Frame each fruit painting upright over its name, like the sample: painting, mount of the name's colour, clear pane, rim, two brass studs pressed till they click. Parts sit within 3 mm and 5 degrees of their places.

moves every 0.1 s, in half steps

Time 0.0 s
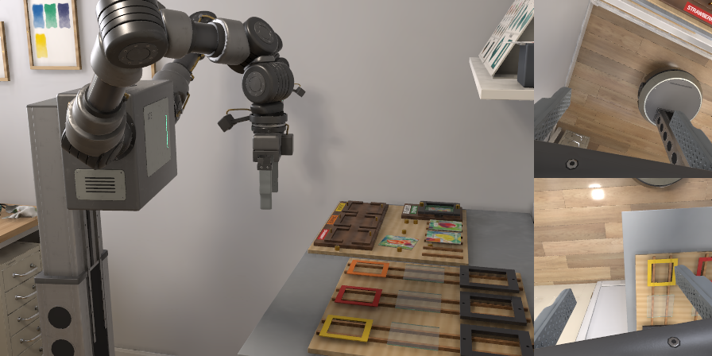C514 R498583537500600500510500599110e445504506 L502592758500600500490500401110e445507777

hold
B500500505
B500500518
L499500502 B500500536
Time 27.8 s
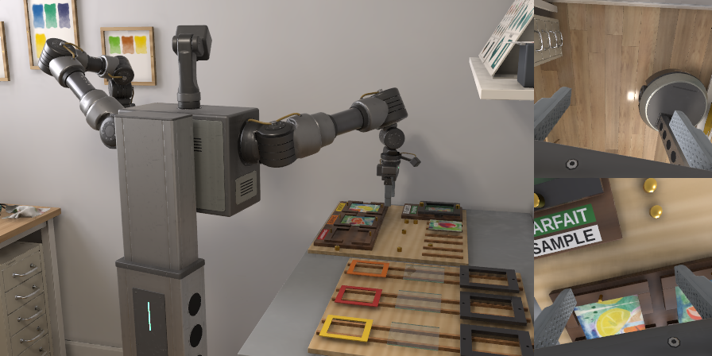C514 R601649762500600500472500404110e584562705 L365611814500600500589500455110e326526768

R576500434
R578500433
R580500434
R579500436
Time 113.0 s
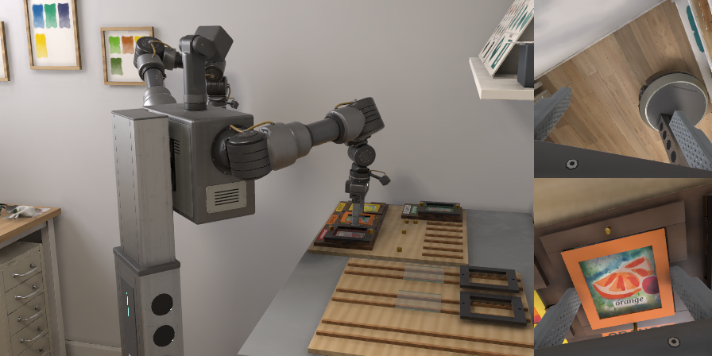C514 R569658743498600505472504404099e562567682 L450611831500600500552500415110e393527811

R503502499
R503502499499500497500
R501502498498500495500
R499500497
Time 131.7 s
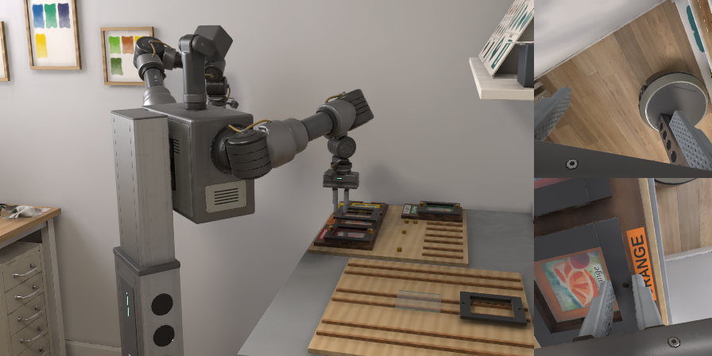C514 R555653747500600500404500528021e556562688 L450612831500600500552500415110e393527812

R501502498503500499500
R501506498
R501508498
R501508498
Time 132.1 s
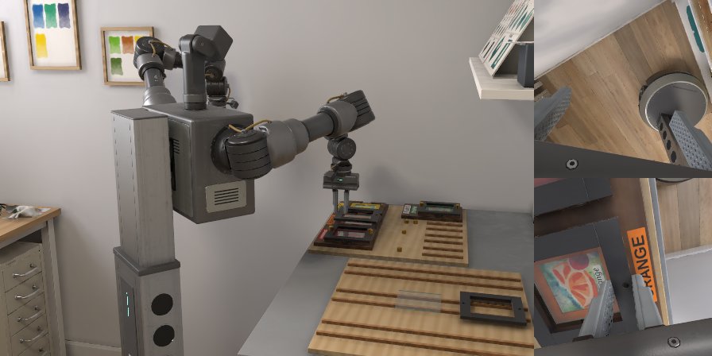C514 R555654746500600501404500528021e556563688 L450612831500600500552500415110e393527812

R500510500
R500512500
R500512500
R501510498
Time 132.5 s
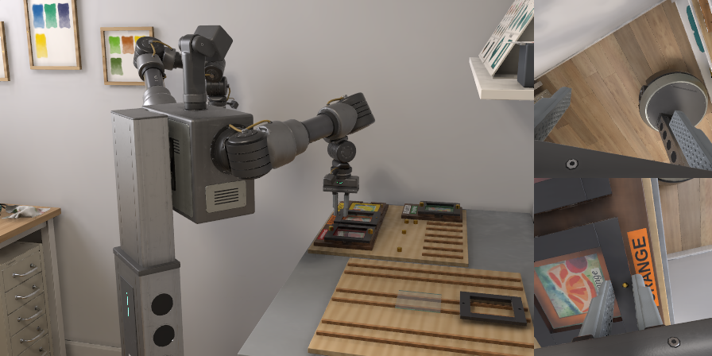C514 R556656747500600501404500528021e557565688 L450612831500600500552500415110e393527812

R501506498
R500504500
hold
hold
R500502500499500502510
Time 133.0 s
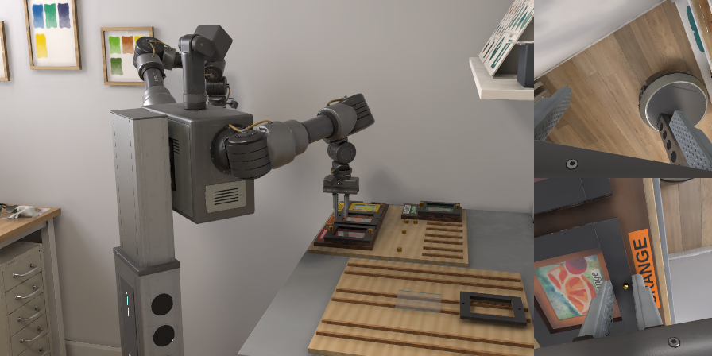C514 R556657746500600501404500528021e556565688 L450612831500600500552500415110e393527812

R500502500499500502509
hold
hold
hold
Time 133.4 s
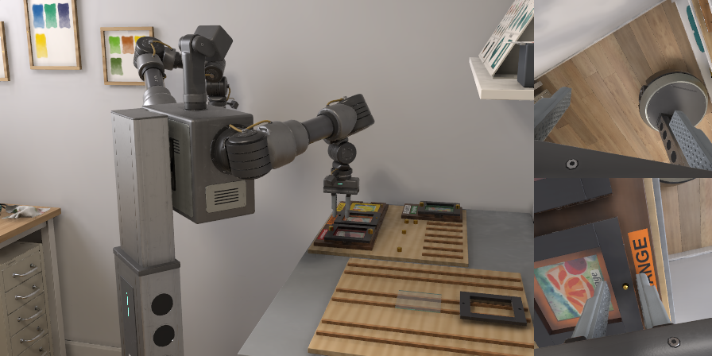C514 R556657746500600501404500528030e556565688 L450612831500600500552500415110e393527812

hold
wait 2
R502476496
R507454488500498500494
R523458456501494498500
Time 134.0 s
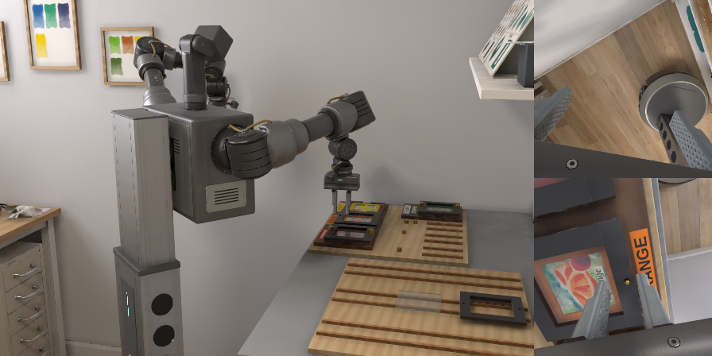C514 R556654746500600501404500527030e557562687 L450612832500600500552500415110e393527812

R538474423500492500500e545466427
R551488403500492500500e553474413
R555496400500492500500e550484409
R555500400499490502500e546488404
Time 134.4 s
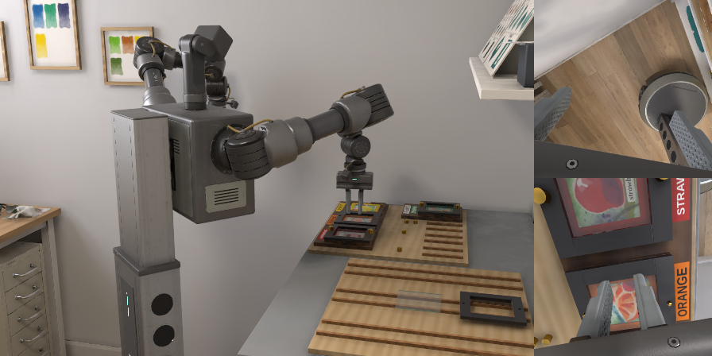C514 R566649727501600501402500521024e568557669 L450611831500600500552500415110e393527812

R551500403499490502500
R552500401498492499500
R552500401498492499500
R553500399500490500500e521492409
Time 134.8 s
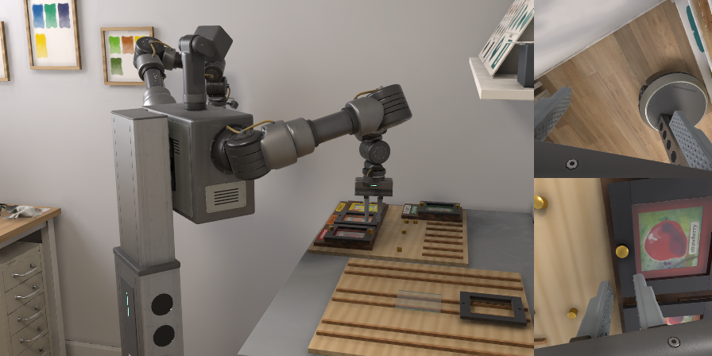C514 R576649709500600501401500515024e575555649 L450612831500600500552500415110e392527811

R553500399500490500500e515490408
R551502403498492499500
R549508408497492501500
R535524435
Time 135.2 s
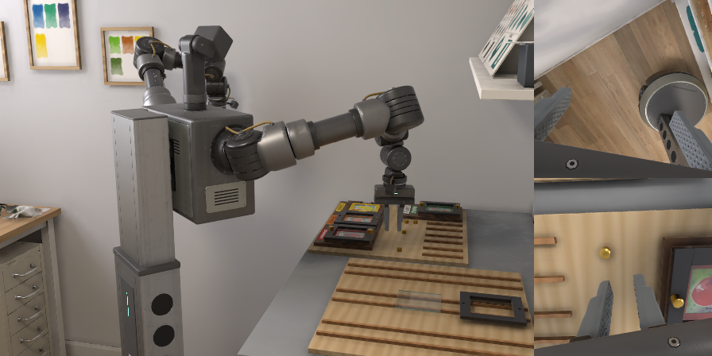C514 R588650685500600500400500508024e577555630 L450612831500600500552500415110e393527811

R520536463500496500500
R508528484
hold
hold
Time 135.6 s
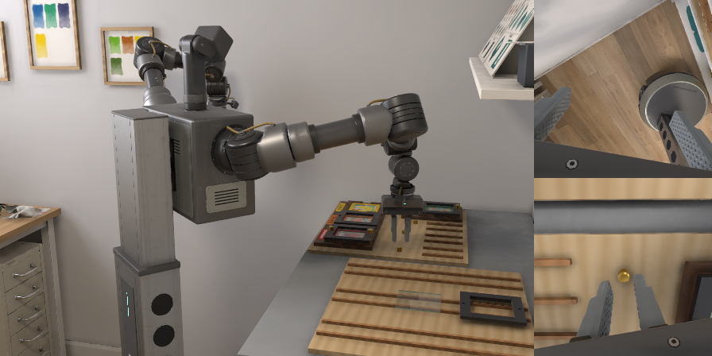C514 R591655680500600500400500506024e578558626 L450612831500600500552500415110e393527811

hold
R499514502
R501528503
R501534503
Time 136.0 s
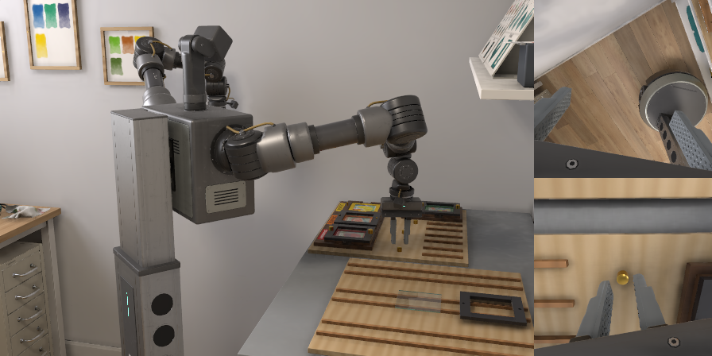C514 R591658680500600500400500506024e579560627 L450612831500600500552500415110e393527811

R500530500
R498522499
Re500500504
hold
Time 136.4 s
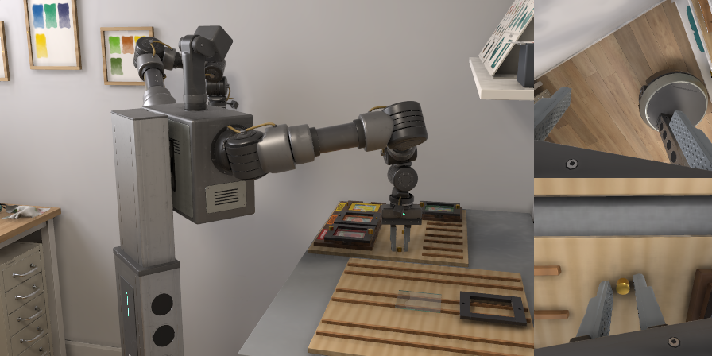C514 R591663680500600500400500506024e579563628 L450612831500600500552500415110e393527811

hold
hold
R502500501500500500476
hold
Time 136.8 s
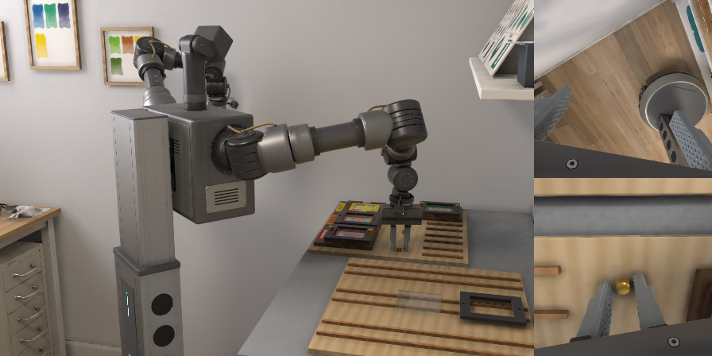C514 R591663680500600500400500506024e579562628 L450612831500600500552500415110e393527811

hold
hold
hold
hold
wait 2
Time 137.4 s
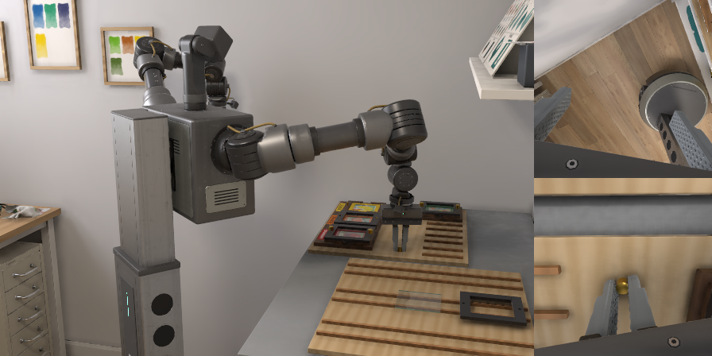C514 R591663680500600500400500506013e579563628 L450612831500600500552500415110e393527811

R498478499500498500500
R495456504500494500500
R487438525500488500500
R473438547498482499500
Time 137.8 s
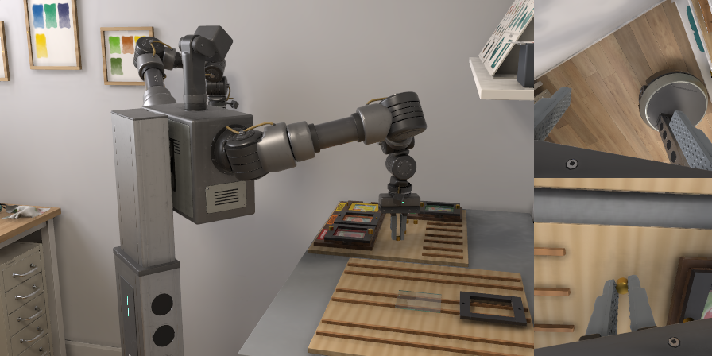C514 R589653684500600501400500500013e578558628 L450611831500600500552500415110e393527811

R462458568498476499500
R453482584500472500500e487482577
R451498589500472500500e484490586
R450500591500472500500e480494589
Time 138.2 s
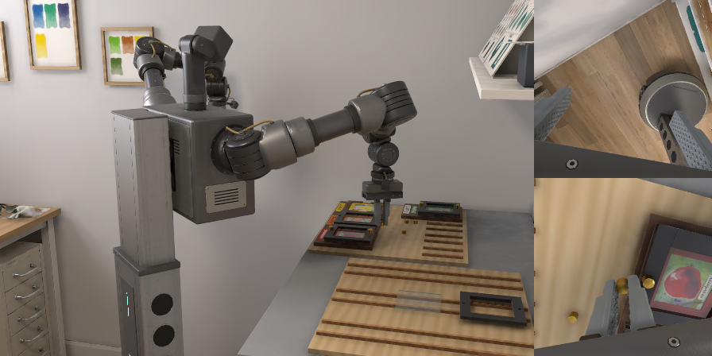C514 R581649699501600500402501482013e575553644 L450612831500600500552500415110e393527811

R450500591502472501500e478498585
R451500589502472501500
R449500588500472500500
R451500589500470500500
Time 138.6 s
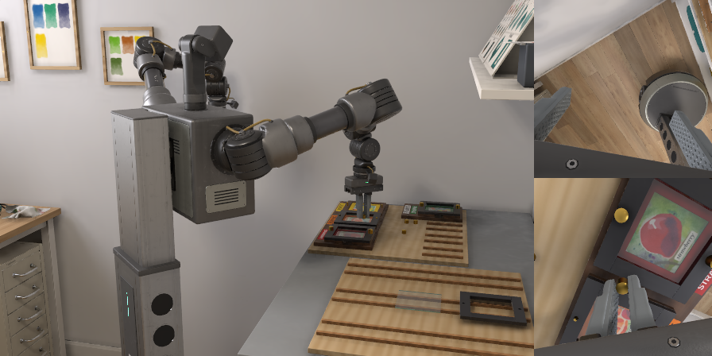C514 R568649721500600500409500459013e570553663 L450612831500600500552500415110e393527811

R451500589500470500500
R451500589500472500500
R452500587500472500500e445502582
R454500582502474501500e445502575
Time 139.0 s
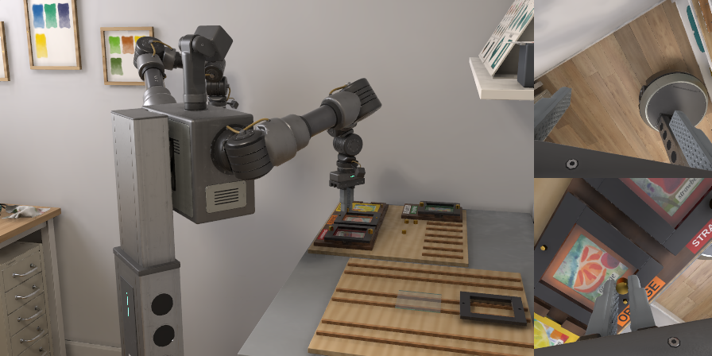C514 R558649740500600499420499441013e559554681 L450612831500600500552500415110e393527811

R465508563503480499500
R476514542501486498500
R490512519500492500500
R497504505
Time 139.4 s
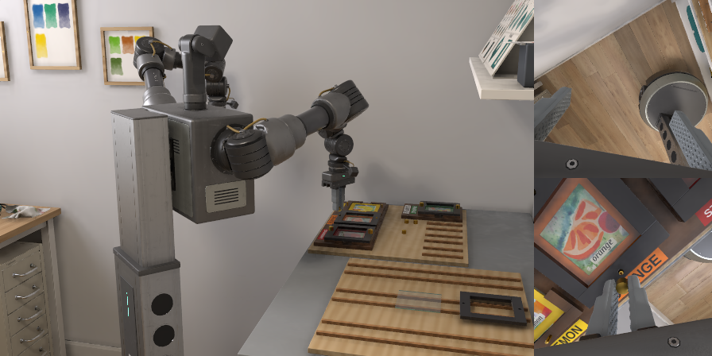C514 R553651748500600499425500434013e552557691 L450612831500600500552500415110e393527812

hold
hold
hold
hold
R506506494
